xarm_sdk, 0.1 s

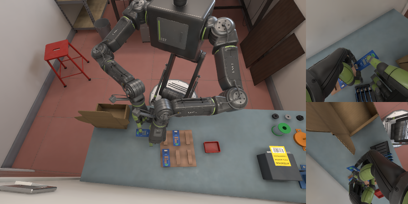R 568 60 131, 67 54 -51, -34 -39 -86, 5, tips 15 32 124, 15 61 125, 7 44 74, -10 40 66, -22 39 59. L 554 113 103, -18 -33 -93, -88 -37 31, 19, tips 16 -23 107, 17 -69 108, 6 -44 68, -10 -41 61, -21 -40 55. Base. Camera 691 263 813, -37 -29 -88, -48 87 -8
right.set_servo_cartesian([567.6, 59.8, 131.1, -120.5, -4.5, -48.8])
right.set_gripper_position(44)
right.move_thumb(15.0, 32.5, 124.3)
right.move_index(15.4, 60.8, 125.4)
right.move_middle(6.6, 44.1, 74.2)
right.move_ring(-9.8, 40.2, 66.0)
right.move_little(-21.6, 39.5, 59.2)
left.set_servo_cartesian([553.9, 112.5, 103.5, 161.6, -12.8, -62.9])
left.set_gripper_position(164)
left.move_thumb(16.3, -22.7, 106.9)
left.move_index(17.0, -68.7, 108.0)
left.move_middle(6.0, -43.9, 68.1)
left.move_ring(-9.6, -41.4, 60.5)
left.move_little(-21.3, -40.3, 54.9)
base.move(0.0, 0.0, 0.0)

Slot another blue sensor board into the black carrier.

right.set_servo_cartesian([567.7, 59.0, 130.8, -120.5, -4.5, -48.8])
right.set_gripper_position(0)
right.move_thumb(15.0, 37.5, 124.3)
right.move_index(16.4, 55.8, 125.4)
right.move_middle(6.6, 44.1, 74.3)
right.move_ring(-9.8, 40.2, 66.1)
right.move_little(-21.4, 39.5, 59.3)
left.set_servo_cartesian([554.0, 112.8, 103.4, 161.6, -12.9, -62.9])
left.set_gripper_position(32)
left.move_thumb(15.4, -24.6, 105.7)
left.move_index(17.6, -63.8, 106.3)
left.move_middle(6.0, -43.9, 68.0)
left.move_ring(-9.7, -41.7, 60.5)
left.move_little(-21.0, -40.3, 54.9)
base.move(-0.1, 0.1, 0.0)
